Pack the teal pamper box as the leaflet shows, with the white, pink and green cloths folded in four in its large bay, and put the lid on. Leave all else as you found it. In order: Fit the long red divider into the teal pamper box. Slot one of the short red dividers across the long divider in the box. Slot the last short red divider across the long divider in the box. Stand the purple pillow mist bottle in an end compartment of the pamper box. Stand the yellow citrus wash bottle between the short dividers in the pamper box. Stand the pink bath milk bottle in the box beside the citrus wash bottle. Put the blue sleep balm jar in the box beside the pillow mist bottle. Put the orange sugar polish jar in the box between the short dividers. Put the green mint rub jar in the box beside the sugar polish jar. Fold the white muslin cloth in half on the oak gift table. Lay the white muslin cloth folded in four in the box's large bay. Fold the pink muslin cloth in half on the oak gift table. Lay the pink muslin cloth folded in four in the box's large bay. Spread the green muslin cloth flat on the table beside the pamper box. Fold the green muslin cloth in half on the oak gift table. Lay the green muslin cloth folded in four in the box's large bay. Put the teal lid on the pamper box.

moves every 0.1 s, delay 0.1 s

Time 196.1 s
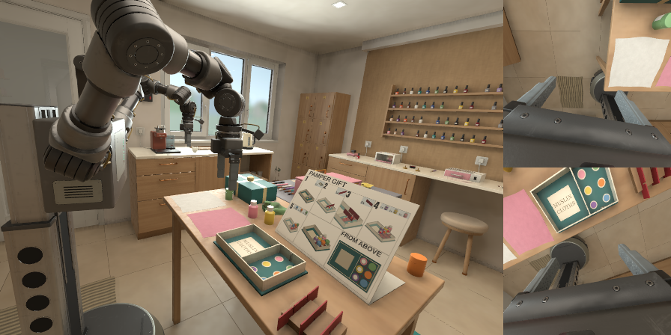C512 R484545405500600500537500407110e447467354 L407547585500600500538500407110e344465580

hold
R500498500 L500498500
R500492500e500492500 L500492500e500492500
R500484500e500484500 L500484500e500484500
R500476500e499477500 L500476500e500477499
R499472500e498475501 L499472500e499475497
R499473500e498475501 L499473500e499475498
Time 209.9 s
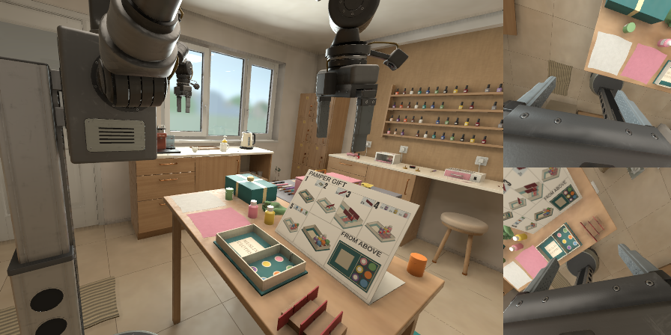C512 R539510354509599512518511402110e490437302 L408500558500600500560500420110e349418538

R491542477505507504500e495540472
R489546485506505505500e498543476
R487548493506503506500e502545482
R486548502505501506500e506545487
R485548510504499506500e510546492
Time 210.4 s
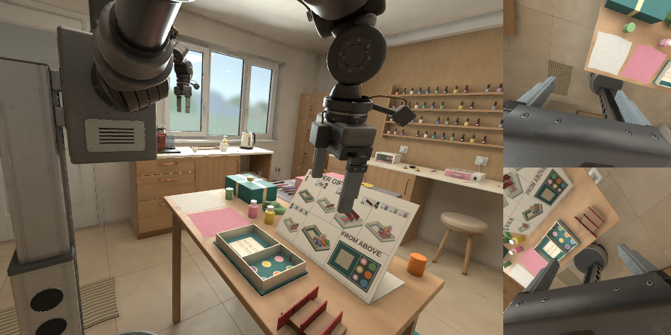C512 R534532348501598522509522403110e489459290 L408499558500600500560500420110e349417538

R485547518504496505500e514546498
R485543524503494505500e517543502
R485540528503492504500e520539510
R485536531502491504500e523535513
R486530532501490503500e524528517
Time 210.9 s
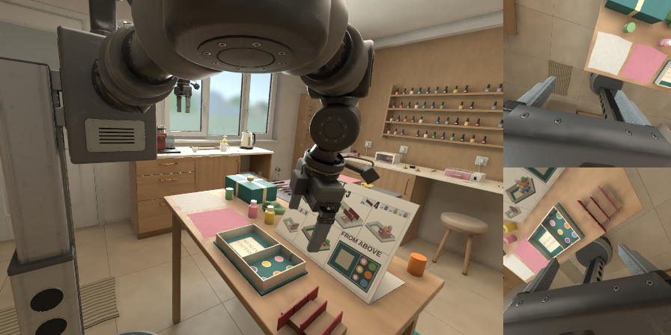C512 R527554360491596527517528406110e498479292 L408499558500600500560500420110e349417538

R487526532499489501500e525525521
R488522530498488500500e525518523 Le499500500
R490518528498487499500e525512524
R493514526497487498500e526506527
R494513523496487497500e525503528
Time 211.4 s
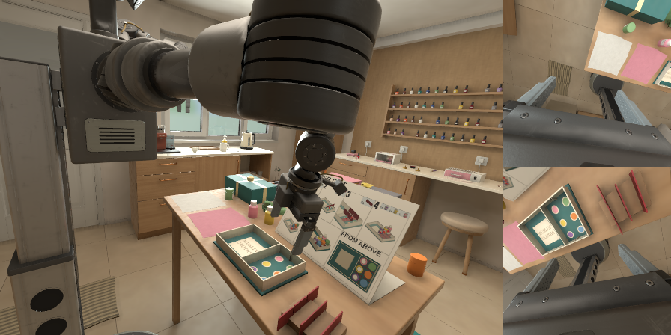C512 R522564375486597522537526411110e510488304 L408499558500600500560500420110e349417538

R496509518496488496500e521499525
R498505514495488495500e518495524
R501503510495489495500e517491523
R503501507495490495500e515488522 Le500499500
R504500505495492495500e513487520 Le500500498
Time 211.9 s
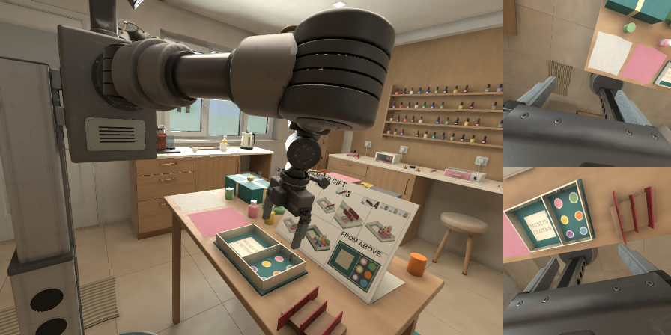C512 R521567381490599511555515418110e520485316 L408500559500600500560500420110e349417538

R505499503495493495500e510487518
R506498502495493495500e509489517
R506498500496494495500e506490514
R505497499496496496500e505490511
R504497499497497497500e504490509
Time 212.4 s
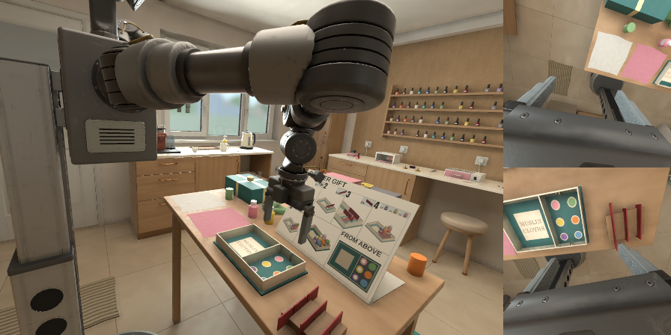C512 R524567382497600503564504424110e524479323 L408500559500600500560500420110e349418537

R503498499498497497500e503491507
R502499499498498498500
hold
R501500500
hold
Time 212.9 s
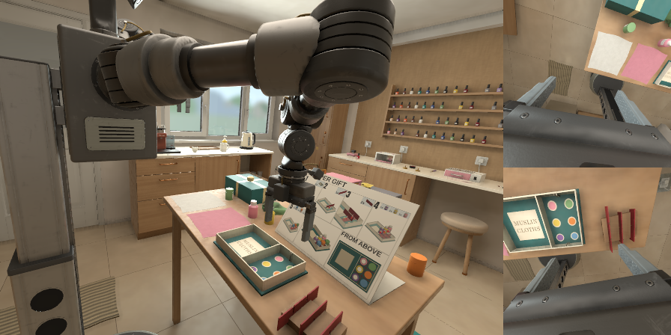C512 R525566382500600500566500425110e525477325 L408500559500600500560500420110e349417538

hold
hold
R501503498500500500495
R503507496500500500480
R506514491
R508521487500500500462
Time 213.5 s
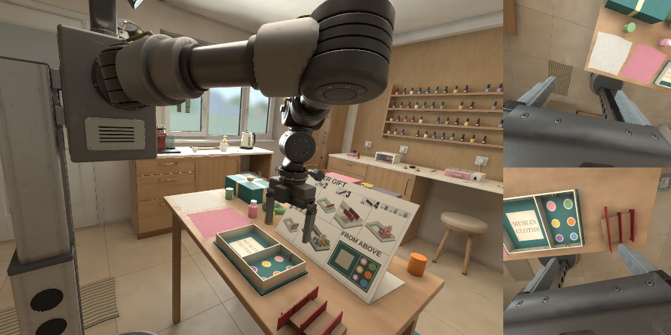C512 R526568381500600500567500425099e524478324 L408500559500600500560500420110e349417538

R511528483
R514533481501500500468
R515536479
R515535479500500500477
R513531481500500499500
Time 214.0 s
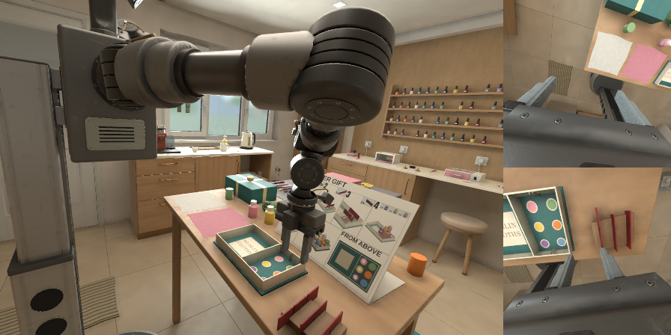C512 R532583372499600500566501425039e522485319 L408499559500600500560500420110e349417538

R511525485500500499494
R507518490
R505511494 L499500500
R502505497
hold
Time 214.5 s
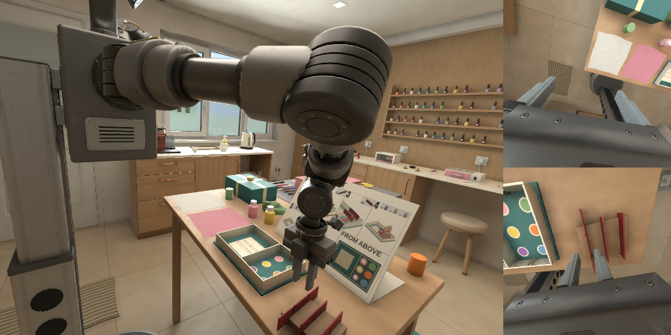C512 R536593366500600500566500425026e521489318 L408500558500600500560500420110e349417538

hold
hold
hold
R500503500
R500508500
R500516500
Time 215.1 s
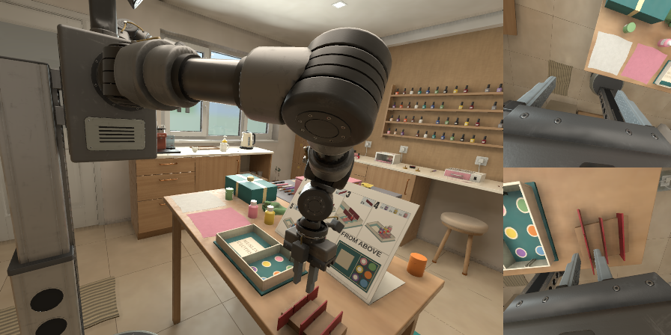C512 R536595366500600500566500425026e521489319 L407500559500600500560500420110e349417538

R500522500
R500526500
R500525500
R500519500
R500512500
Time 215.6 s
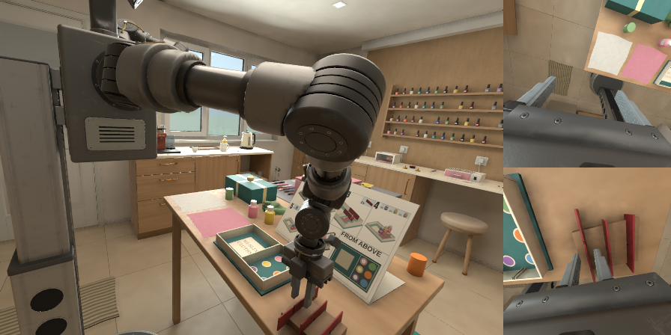C512 R537606366500600500566500425026e523494323 L408500559500600500560500420110e349417538

R499506500
hold
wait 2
R500500500500500500492
hold
hold
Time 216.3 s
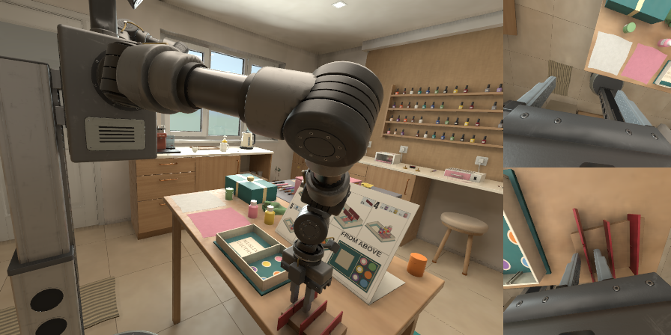C512 R536608366500600500566500425022e523495323 L407500559500600500560500420110e349417538

R500500500500500500492
hold
R500500500500500500496
hold
R500500500500500500497
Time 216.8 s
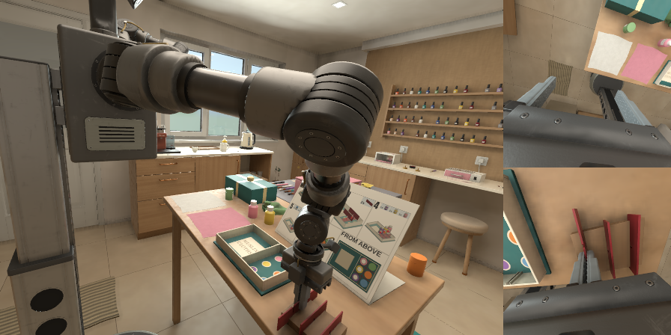C512 R536608366500600500566500425003e523495323 L407500559500600500560500420110e349417538

hold
hold
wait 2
R500495500
R500490500
R500482500
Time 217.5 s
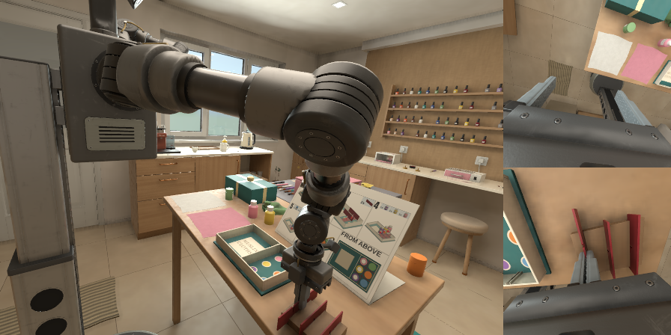C512 R536607366500600500566500425002e523495323 L408500559500600500560500420110e349417538

R499475500
R498469504
R496469510500501500500
R492478522500502500500
R489488533500503501500
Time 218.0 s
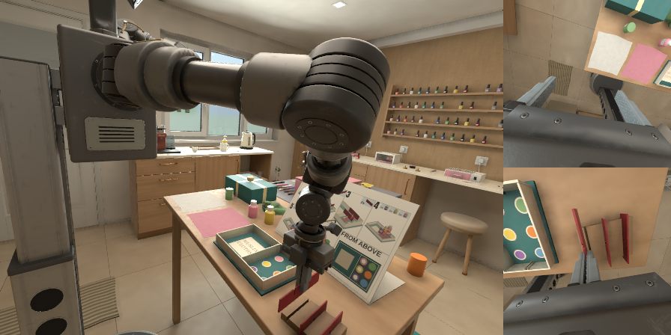C512 R535594368501600500566500425002e522490320 L407499558500600500560500420110e349417538

R486497541500504501500
R485499543500504500500
R484500544500504500500e516503540
R484500543500503500500e515501543
R484500543500504500500
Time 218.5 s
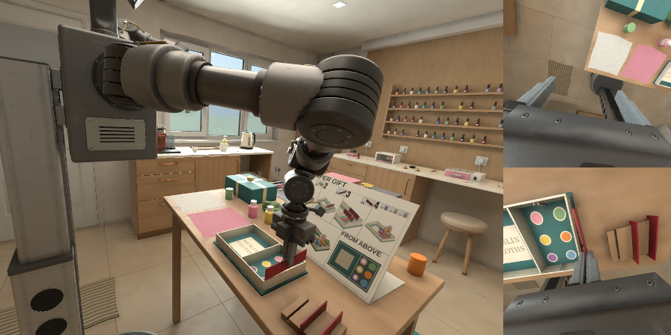C512 R529592389500600500561500421002e530491339 L408500559500600500560500420110e349417537

R485500541500504500500
R489506531
R494513519
R497515508
R499512502501500500500
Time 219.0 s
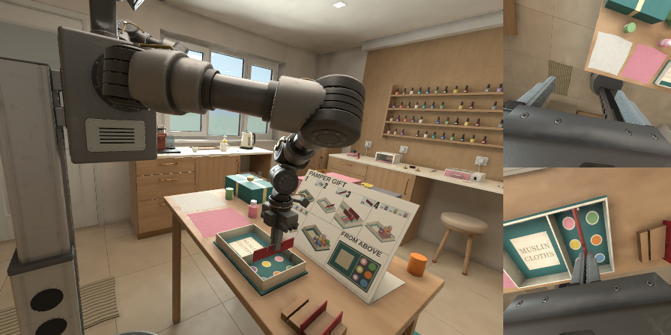C512 R523595404500600500557500418002e533495353 L407500559500600500560500420110e349417537

R500507499
hold
hold
R500499500
hold
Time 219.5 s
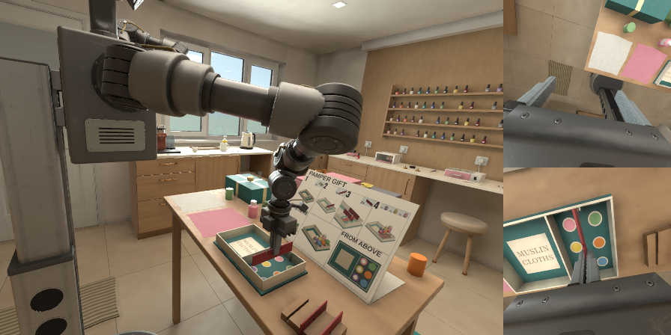C512 R523598404500600501557500418002e533496353 L407500559500600500560500420110e349417537

hold
R500503500500501500500
R500506500
R500508500
R500508500
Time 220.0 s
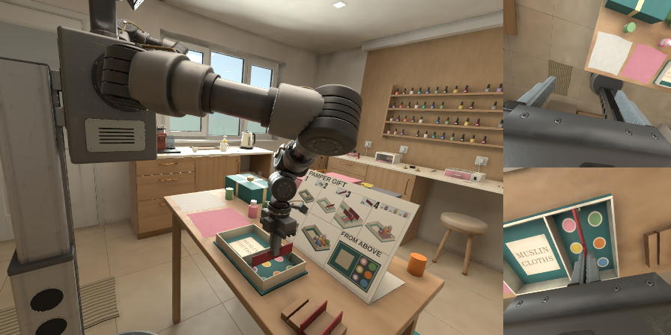C512 R523600404500600501557500418002e533497353 L407500559500600500560500420110e349417537

R500505500
R500502500
hold
hold
R500504500
R500509500
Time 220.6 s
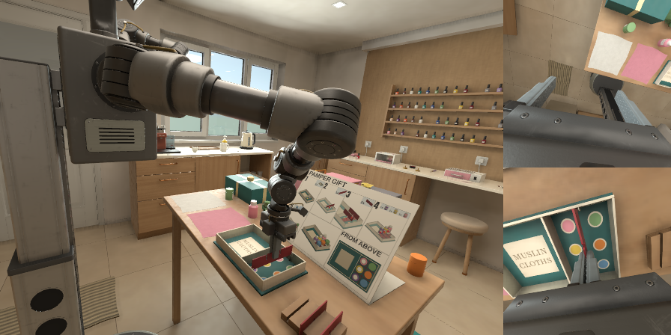C512 R523601404500600501557500418002e533499353 L407500559500600500560500420110e349417537

R500513500
R500513500
R500512500
R500511500
R499507500
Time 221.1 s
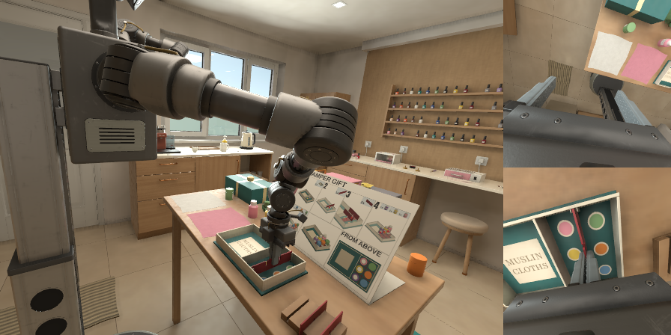C512 R524608404500600500557500418002e532503354 L407500559500600500560500420110e349417537

hold
R500502500
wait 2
R500501500500500500522
R500500500
R500499500
hold
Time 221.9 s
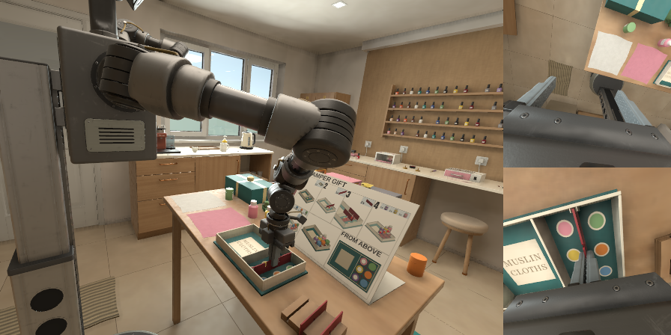C512 R523608404500600500557500418014e532503355 L407500559500600500560500420110e349417537

hold
hold
hold
hold
R500496500e501495502
R500491500
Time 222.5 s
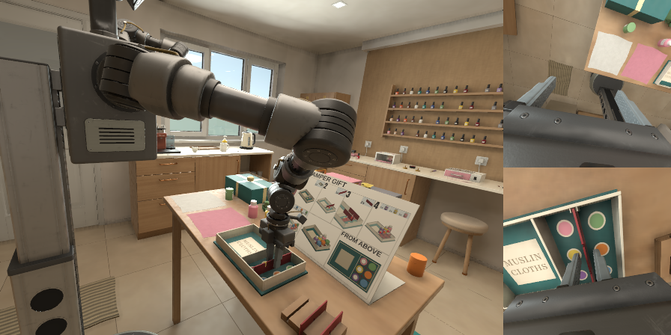C512 R524607404500600500557500418024e532502355 L407500559500600500560500420110e349417537

R500482500
R500477498
R502473493
R505475485500499500500
R511484475500498500500
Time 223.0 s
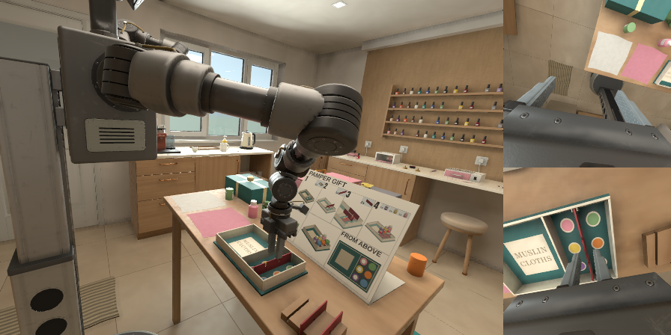C512 R524596402500600501557500418024e532495350 L407500559500600500560500420110e349417537

R515493467500497500500
R517499461500497501500e491493464
R518500460500497500500e490491464
R518500459500497500500
R517500460500497500500
